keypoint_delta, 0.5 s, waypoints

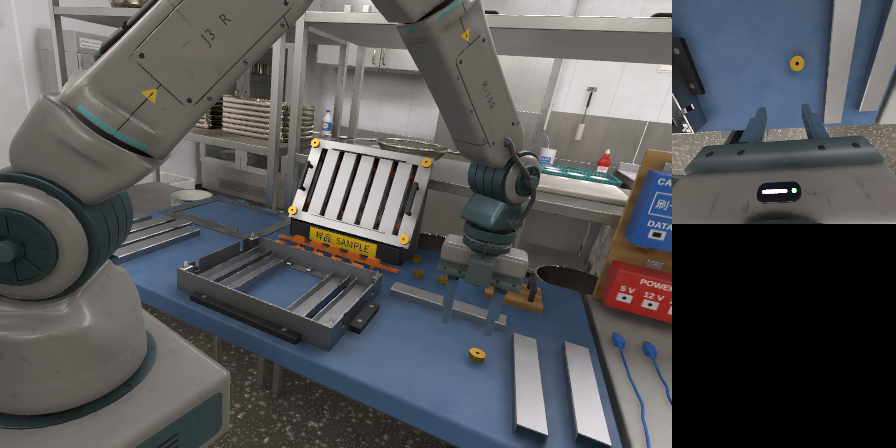R 232 301 494, 1 100 0, 91 -1 -41, 50. Base. Camera 1221, 3 32 95, 99 -11 0

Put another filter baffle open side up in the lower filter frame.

R575499400501501498501500500 B500500500
